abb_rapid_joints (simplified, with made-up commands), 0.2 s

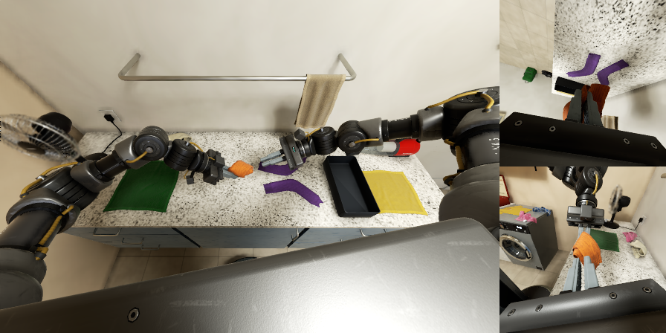R joints 87 52 -124 112 3 25 -136, 458 -126 564, 0 94 -34, 95 11 29, 7. L joints 59 27 -69 107 -60 -10 65, 460 -12 508, 0 -70 -71, 100 0 0, 7. Torso joints 941. Base. Head -10 55. Camera 121 -13 1039, 56 -10 -82, -17 -98 0
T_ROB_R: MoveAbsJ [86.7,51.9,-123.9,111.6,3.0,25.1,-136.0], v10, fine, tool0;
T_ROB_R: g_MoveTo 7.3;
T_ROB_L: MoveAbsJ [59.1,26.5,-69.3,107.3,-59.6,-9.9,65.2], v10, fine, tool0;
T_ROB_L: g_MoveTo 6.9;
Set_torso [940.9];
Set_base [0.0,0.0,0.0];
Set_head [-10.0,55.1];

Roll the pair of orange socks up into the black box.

T_ROB_R: g_MoveTo 8.6;
T_ROB_L: MoveAbsJ [59.1,26.5,-69.3,107.3,-59.6,-9.8,65.2], v40, fine, tool0;
T_ROB_L: g_MoveTo 0.0;
Set_base [0.0,0.0,-0.8];
